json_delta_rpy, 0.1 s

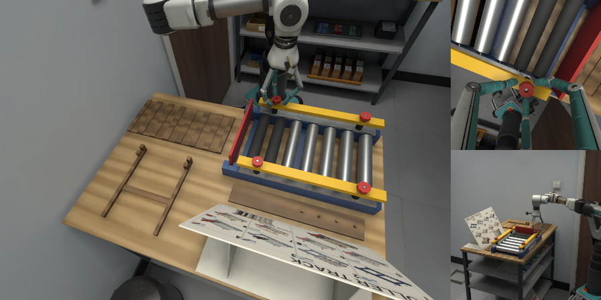R 364 -432 115, 0 0 -100, -91 -40 0, 38, tips 0 -26 200, 21 13 199, -22 13 199. Base. Camera 720 -915 683, -47 33 -82, 65 75 -7

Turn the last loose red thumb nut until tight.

{"arm": {"grip": 0.21}}
